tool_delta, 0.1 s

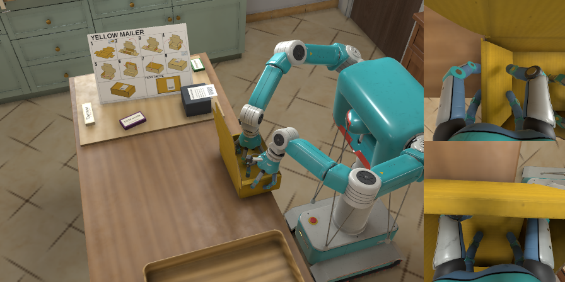R 121 1314 1138, -1 100 0, 90 0 -43, 68, tips 0 -39 123, 40 0 123, 0 42 123, -40 0 123. L 138 1267 975, -40 91 -12, -82 -30 49, 57, tips 0 35 123, 36 0 123, 0 -36 123, -40 0 123. Base. Camera 1329, -1 73 68, 100 2 0

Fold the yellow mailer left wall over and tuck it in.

R500500510502500500503t500499500i502500500m500503502r501500500 L498501505501501500499t500500500i500500500m500500500r503500501 B500500500
